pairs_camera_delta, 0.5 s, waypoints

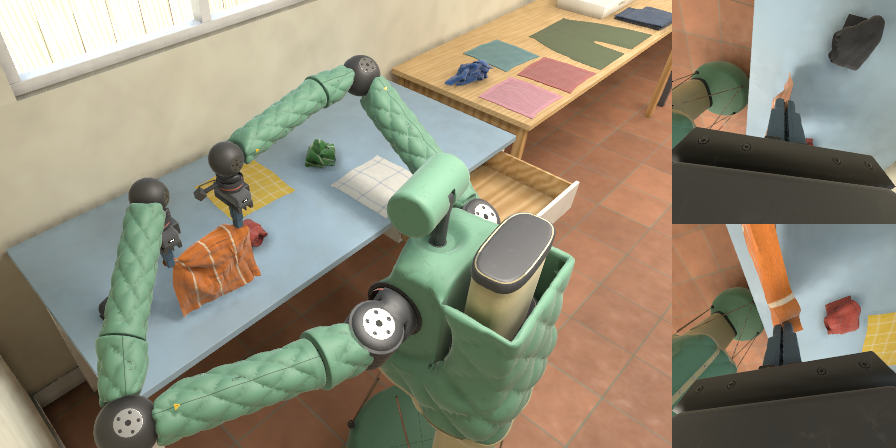R -269 -4 1488, 3 76 65, -69 -45 56, 1. L -424 95 1377, 2 76 65, -69 -46 56, 2. Base. Camera 2031, -1 -75 -66

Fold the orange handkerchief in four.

R: position x=-28 y=+11 z=+49 rotation rx=-1.4 ry=+1.0 rz=-0.9 grip=-1 | L: position x=-28 y=+11 z=+48 rotation rx=-1.5 ry=+0.9 rz=-1.0 grip=+3 | base forward=+0 left=+0 turn_left=+0.0
